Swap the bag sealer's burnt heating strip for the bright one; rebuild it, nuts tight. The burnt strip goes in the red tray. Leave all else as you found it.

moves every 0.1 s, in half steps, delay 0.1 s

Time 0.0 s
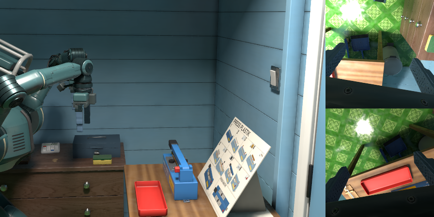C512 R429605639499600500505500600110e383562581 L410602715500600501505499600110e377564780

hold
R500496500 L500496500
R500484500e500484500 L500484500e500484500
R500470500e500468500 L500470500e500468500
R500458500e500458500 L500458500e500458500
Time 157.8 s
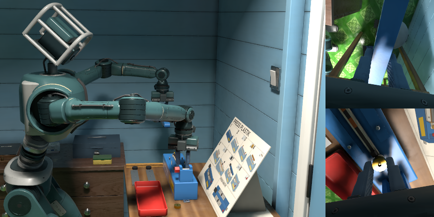C512 R520650654499600499599501490023e475578596 L501631798500600499599500510025e427571807

R500500502500380500500
R500500502500382500500
R500500502500380500500e500502500
R500500502500380500500
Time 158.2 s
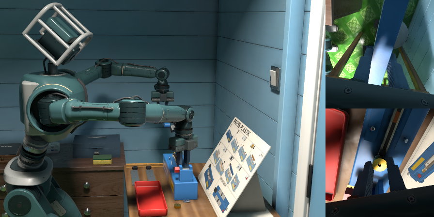C512 R520650654500600499570501571023e475580595 L501631798500600499599500510025e427571807

R500500500500380500500
R500500500500380500500
R500500500500380500500e500498500
R500498500500388500500
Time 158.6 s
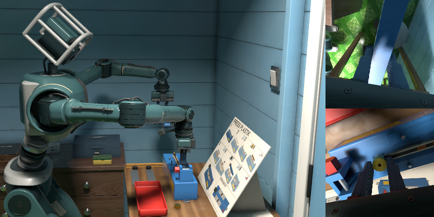C512 R520650655500600500488500599023e475581595 L501631798500600499599500510025e427571807

R500496500498430500500
R498494500498476500500
R500494500500496500500
hold
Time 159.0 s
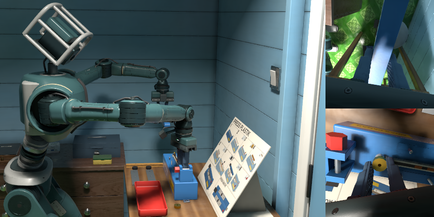C512 R520649655500600499448500585023e475580595 L501631798500600499599500510025e427571807

hold
hold
R498490500
R498476500500504500500
R500460496500518500500
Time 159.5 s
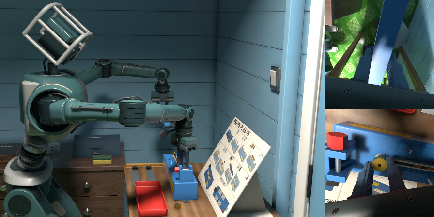C512 R520648655500600500448500585023e475580595 L501631798500600499599500510025e427571807

R501448488500536500500
R503442462500564500500
R506444433502590500500
R510468409502602500500
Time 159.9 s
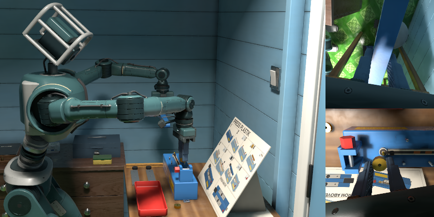C512 R520639653500600500466500594023e473575592 L501631798500600499599500510025e427571807

R511498397502604500500e465494445
R513524394500604500500
R513540396500604500500
R512554405500602502500
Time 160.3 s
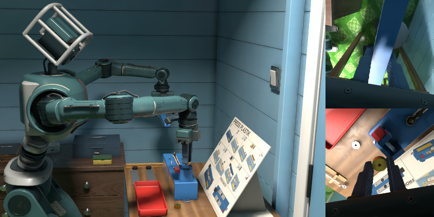C512 R523636630500600500549500587023e466574580 L501631798500600499599500510025e427571807

R510566413500600500500
R508576429500590500500
R505582449500572500500
R503580472500544500500
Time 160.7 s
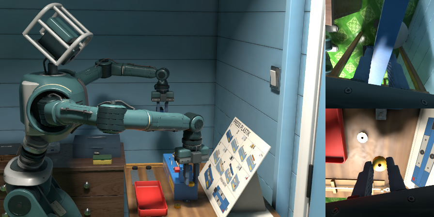C512 R525648612500600500592500538023e461581573 L501631798500600499599500510025e427571807

R503572490e507520507
R502558500
R500544500
R500532500
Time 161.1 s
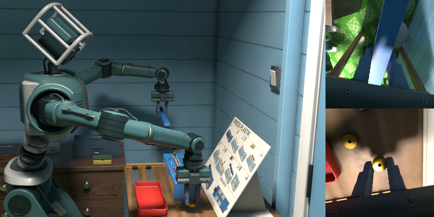C512 R526666607499600500599501512023e462586574 L501631798500600500599500510025e427571807

R500520500
hold
hold
hold
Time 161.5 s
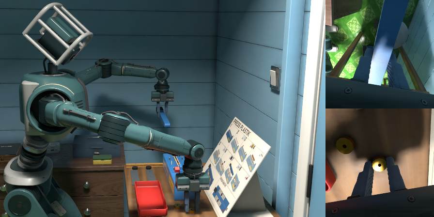C512 R526670607499600500599501513023e463588575 L501631798500600499599500510025e427571807

R500502500
R500504500
R500500500
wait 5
R500500500500500500511
hold
hold
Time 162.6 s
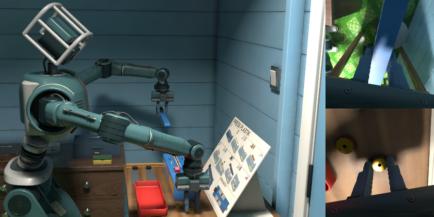C512 R526670607499600500599501513029e463588575 L501631798500600499599500510025e427571807

hold
R500498500
R500488500
R500474500
R498452504
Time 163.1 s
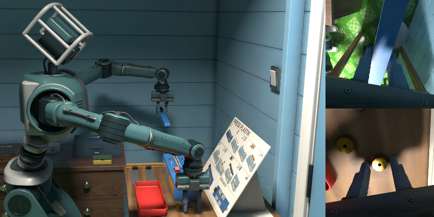C512 R526670607499600500599501513034e463588575 L501631798500600499599500510025e427571807

R495432514500502500488
R495420531
R494418547
R492424563
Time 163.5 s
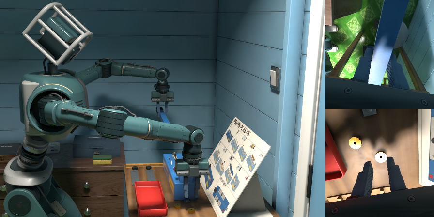C512 R525656611500600500599500512022e462583574 L501631798500600500599500510025e427571807

R490432573
R489442583e523468534
R488450589
R488462591
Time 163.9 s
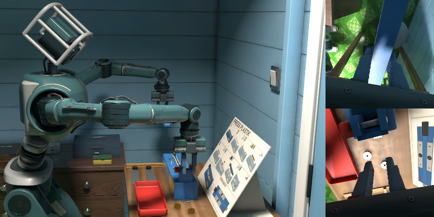C512 R523641626500600500599500512022e465576579 L501631798500600500599500510025e427571807

R488474595
R490494593
R490510589
R492530571
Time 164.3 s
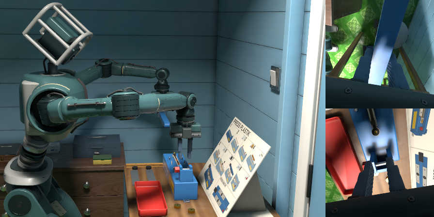C512 R521635644500600500599500512022e472573590 L501631798500600500599500510025e427571807

R495544551
R499548528
R499544512e507512513
R498532502
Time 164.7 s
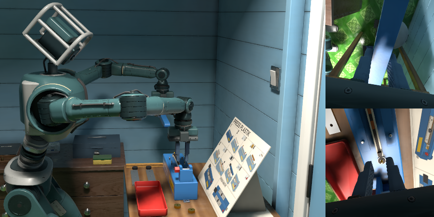C512 R519643659499600500599501512022e476576598 L501631798500600500599500510025e427571807

R500518500
R500510500
hold
hold
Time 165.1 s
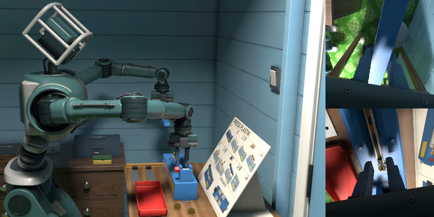C512 R519648659499600500599501512022e477578599 L501631798500600499599500510025e427571807

hold
R500510498
R500520498
R500518498498500500500
R500508500
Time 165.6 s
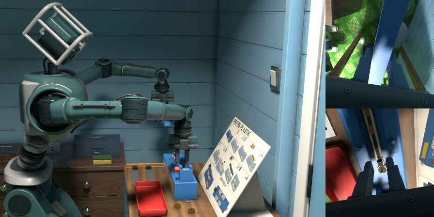C512 R519650659499600500599501512022e477579599 L501631798500600499599500510025e427571807

hold
R500500500
R500500500500498500478
hold
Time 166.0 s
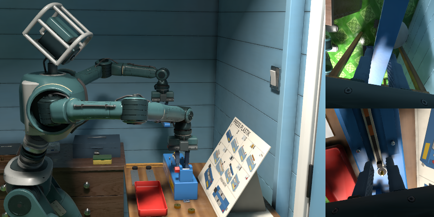C512 R519652659499600499599501512022e477579599 L501631798500600499599500510025e427571807

hold
hold
hold
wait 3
R500492500
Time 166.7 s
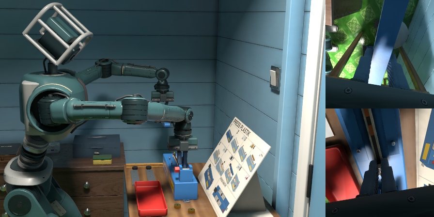C512 R519652659499600499599501513007e477579599 L501631798500600499599500510025e427571807

R500484500
R500480500
R500478498
R500474498
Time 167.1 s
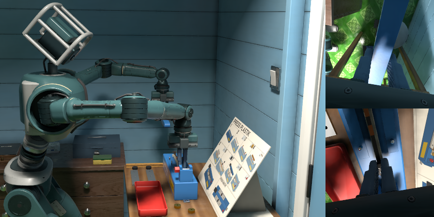C512 R519649659499600499599501513007e477578599 L501631798500600499599500510025e427571807

R498466496
R488452481
R477442462
R462454435500502500500
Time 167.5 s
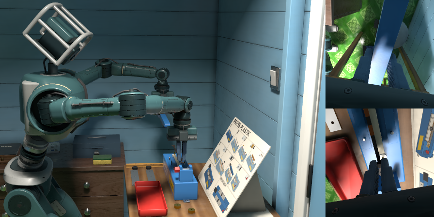C512 R518640656500600499599500513007e475574597 L501631798500600499599500510025e427571807

R452476414
R447500406
R445518405
R447534406e433518422
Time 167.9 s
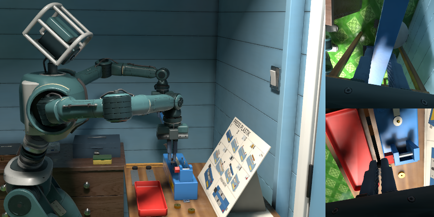C512 R509635640500600499599500512007e465573579 L501631798500600499599500510025e427571807

R450542410e432518432
R452550416
R455556422
R464560433500502500500
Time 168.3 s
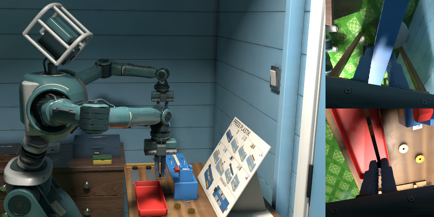C512 R497645619500600499599500512007e450577564 L501631798500600499599500510025e427571807

R471558446
R481554466
R488546479
R495534490
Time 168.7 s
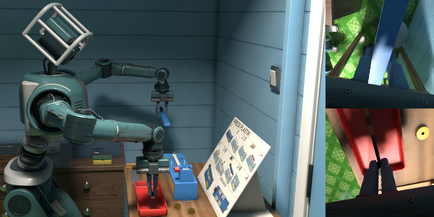C512 R491657609500600499599500511007e440583557 L501631798500600499599500510025e427571807

R500522496
R500510500
hold
hold
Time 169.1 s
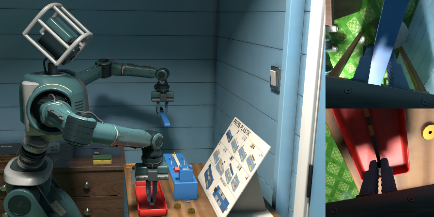C512 R491662608500600499599500511007e440584557 L501631798500600500599500510025e427571807

R502516500500498500500
R504532502
R504536502500498502500
R502528500
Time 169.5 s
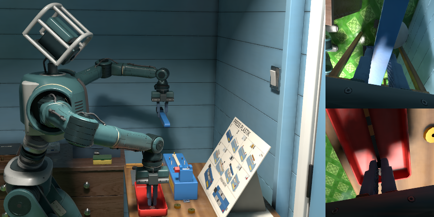C512 R491665608500600499599500512007e441585558 L501631798500600500599500510025e427571807

R500518500
R498508500
R498506500
R500508500
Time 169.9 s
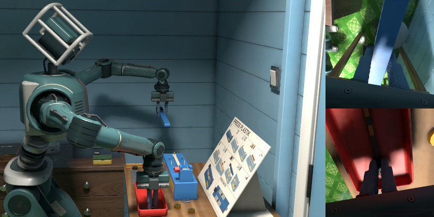C512 R492670608499600499599501513007e443586558 L501631798500600499599500510025e427571807

hold
hold
R500504500500500500515
hold
hold
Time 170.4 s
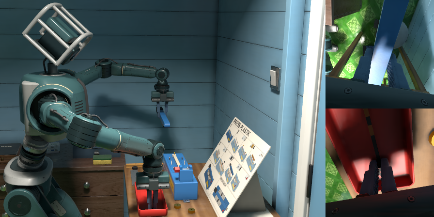C512 R492670608499600499599501512009e443586559 L501631798500600499599500510025e427571807

hold
R500496500
R500486500
R499474494500504500500
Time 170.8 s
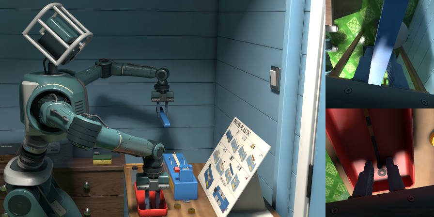C512 R492671608499600499599501513022e443586559 L501631798500600499599500510025e427571807

R496464474500528500500
R492462451500558500500
R490468433500586498500
R487476425500606500500
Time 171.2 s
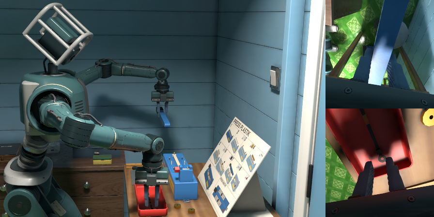C512 R491663603499600499600501491022e437586556 L501631798500600499599500510025e427571807

R489480423502614500500
R489484423500614500500
R489490425500610500500
R490496431500600500500
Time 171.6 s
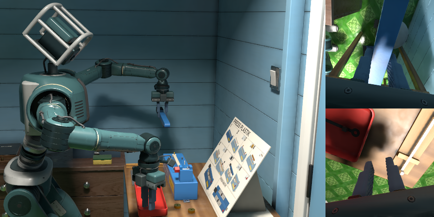C512 R488659586499600500561500421022e424587551 L501631798500600499599500510025e427571807

R491506447500566500500
R495514462498530500500
R496516480
R497516494
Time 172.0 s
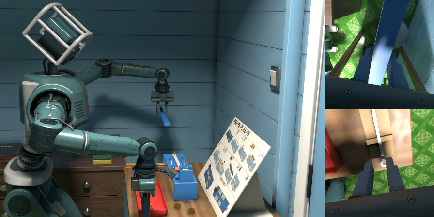C512 R487660574499600500513500401022e418587550 L501631798500600499599500510025e427571807

R500510498500500500500
hold
hold
hold
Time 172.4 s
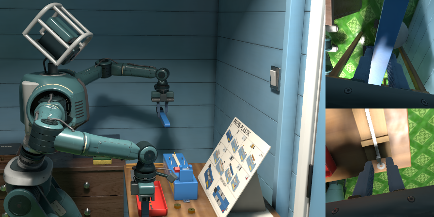C512 R487662573499600500513500401022e418587550 L501631798500600499599500510025e427571807

R500512502
R500522502
R500524500
R500520500
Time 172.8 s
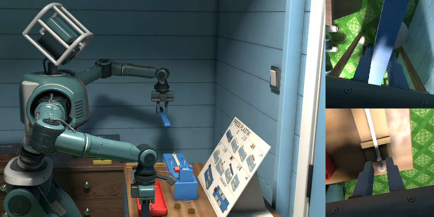C512 R487664573499600499513500401022e418588550 L501631798500600499599500510025e427571807

R500514500
hold
hold
R498500500500500500478
hold
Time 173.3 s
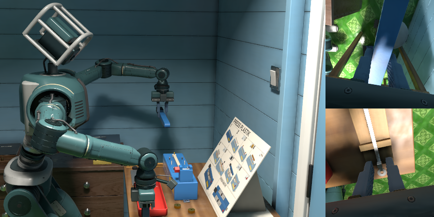C512 R487667573499600499513500401022e420588550 L501631798500600499599500510025e427571807

hold
R500500500
hold
hold
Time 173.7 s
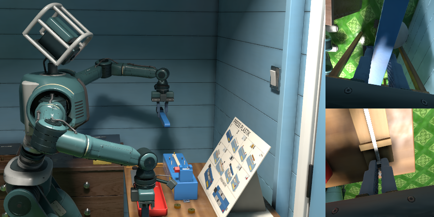C512 R486667573499600499513500401007e419588550 L501631798500600499599500510025e427571807

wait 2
R500484500
R500466504
R508446519500494500500
R516432541500484500500
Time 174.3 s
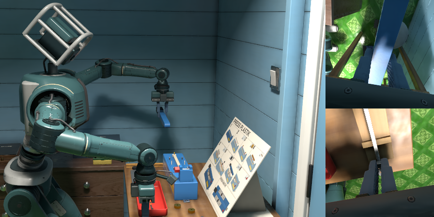C512 R487662574499600499513500401007e418588550 L501631798500600500599500510025e427571807

R524428564502470498500
R531432578502458498500
R534440585500452498500
R534446591502448498500
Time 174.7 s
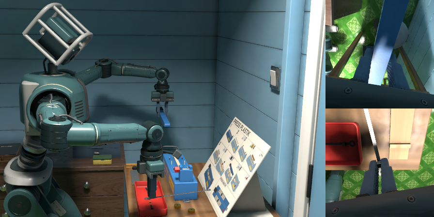C512 R493647589501600500538500407007e425586551 L501631798500600500599500510025e427571807

R537452595502446498500e573480530
R539456597502446498500e575474535
R539460597502448498500e576472543
R537464599502448498500e575480548
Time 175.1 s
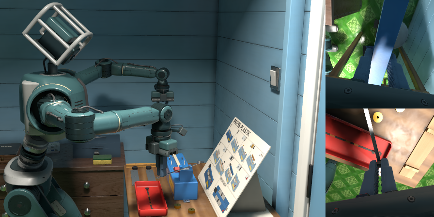C512 R500638607502600502568500426007e441582557 L501631798500600500599500510025e427571807

R539470601504446498500e573482554
R539478601504448498500
R539486601502448498500
R540492605502446500500
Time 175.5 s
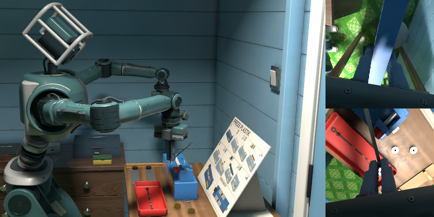C512 R509631632502600504593500463007e457577570 L501631798500600500599500510025e427571807

R537508601504448500500
R536524593504450498500
R529544574504460498500
R521556554502470500500
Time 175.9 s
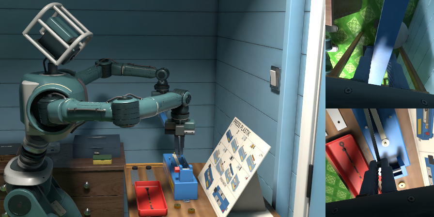C512 R517634653499600507600501501007e471578587 L501631798500600500599500510025e427571807

R513558531502482500500
R507550513
R502536502
R500522500
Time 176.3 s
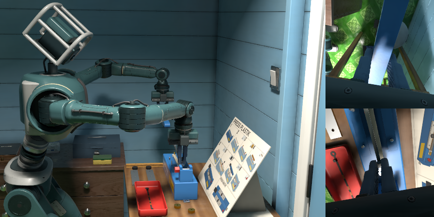C512 R519646659498600508599501512007e475584594 L501631798500600499599500510025e427571807

hold
R500502500
hold
R500500498
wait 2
Re500492502 Le498500500
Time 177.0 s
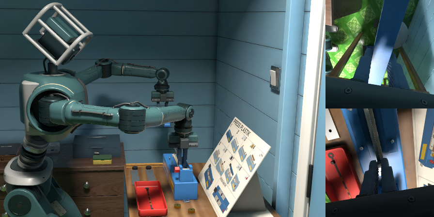C512 R519648659498600508599501512007e475585594 L501631798500600499599500510025e427571807

hold
R500502500
R500508498
R500510498
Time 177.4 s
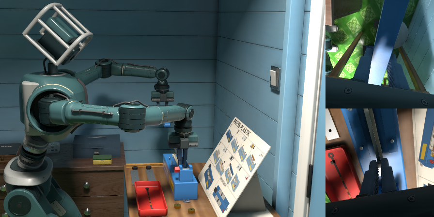C512 R519648659498600508599501512007e475584594 L501631798500600499599500510025e427571807

R500508500
R500508500
R500508500
R500508500
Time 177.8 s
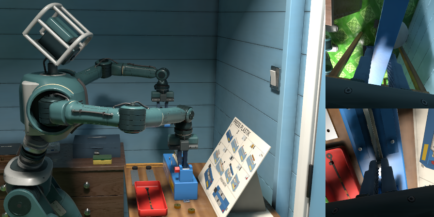C512 R519650659498600508599501512007e475585594 L501631798500600499599500510025e427571807

R500508500
R500506500
hold
hold
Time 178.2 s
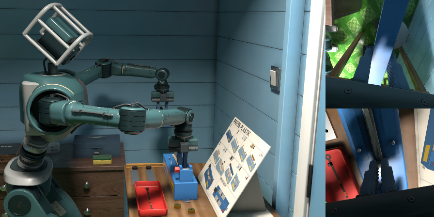C512 R519652659498600508599501512007e475586595 L501631798500600499599500510025e427571807

R500500500496502498500
R500500500494502499500
hold
R500500500496500500500
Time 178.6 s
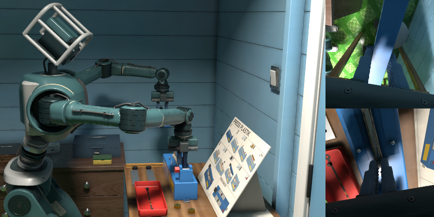C512 R519652659499600505599500511007e476585595 L501631798500600499599500510025e427571807

hold
hold
R500500500498498498500
R498500500498496498500
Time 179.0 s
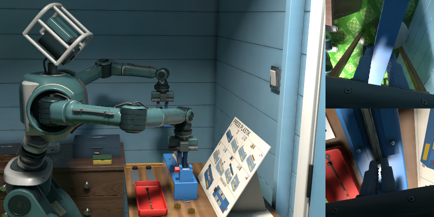C512 R519652659499600504599501511007e476585596 L501631798500600499599500510025e427571807

R498500500498496500500
hold
R500500500498500500500
hold
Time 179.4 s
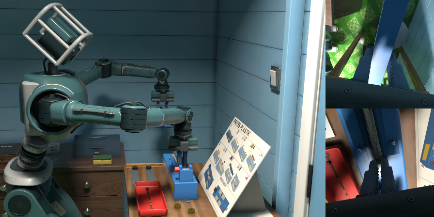C512 R519652659499600502599500513007e476585597 L501631798500600500599500510025e427571807

R500500500498502500500
hold
R500500500498502500500
R500500500498500500500
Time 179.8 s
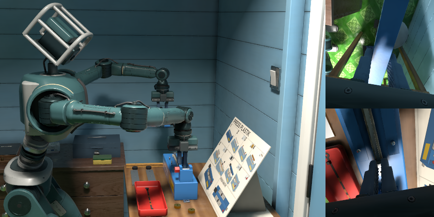C512 R519652659499600501599501512007e477585597 L501631798500600499599500510025e427571807

hold
hold
R500500500498500500500
hold
